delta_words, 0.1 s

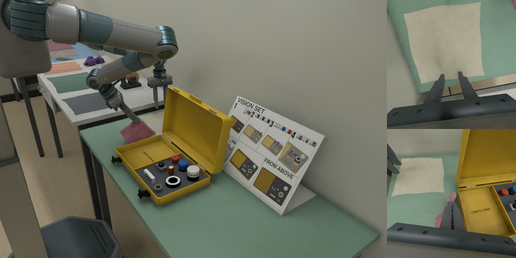R -258 626 1258, 55 82 16, 28 0 -96, 3. L -178 685 1572, 0 100 0, -87 0 -50, 43. Base. Camera 743, 0 47 88, 100 -1 0

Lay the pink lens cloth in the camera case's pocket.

R right 21 down 14 near 31 cw 2 close 3 L right 0 B500500500
